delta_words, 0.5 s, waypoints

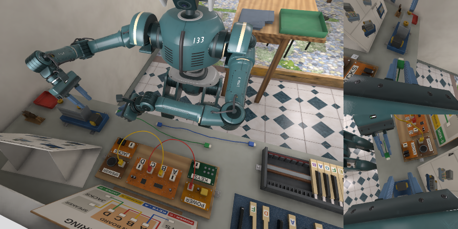R -397 551 507, 47 87 -17, -33 0 -94, 38. L -269 630 511, -76 59 27, 25 -13 96, 19. Base. Camera 770, -4 79 61, 100 5 0

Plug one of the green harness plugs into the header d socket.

R right 0 L right 35 up 23 near 69 tipaway 36 ccw 33 tipright 19 close 10 B500500500
